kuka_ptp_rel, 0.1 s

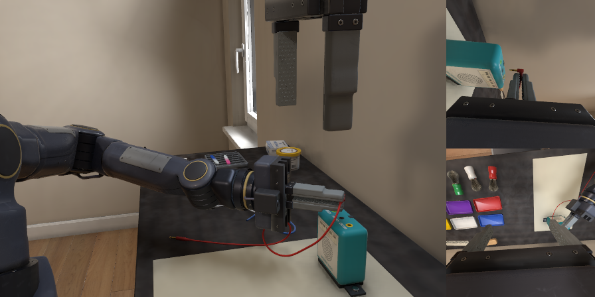R joints -33 33 7 72 -19 89 42, 445 8 315, 0 0 -100, 0 100 0, 110. L joints 75 85 72 115 -52 -9 -146, 560 183 132, 82 -57 0, 0 0 100, 5. Torso joints 495. Camera 310 -333 379, 16 95 -28, 98 -18 -5

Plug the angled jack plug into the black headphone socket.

L: GRIP(0.2)
